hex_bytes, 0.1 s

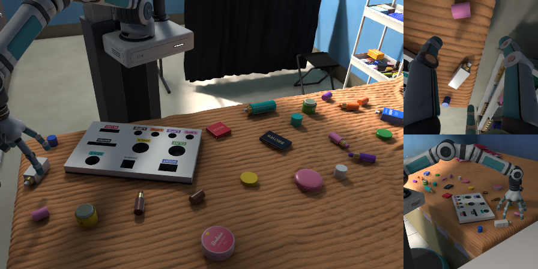R -512 643 748, 0 100 1, -90 0 43, 158, tips 0 -90 147, 85 -28 147, 53 73 147, -53 73 147, -85 -28 147. Base. Camera 1398, 0 59 81, 100 -1 0

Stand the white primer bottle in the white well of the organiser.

80180087D800800800000800800800800800800800800800800800800800800800800800800
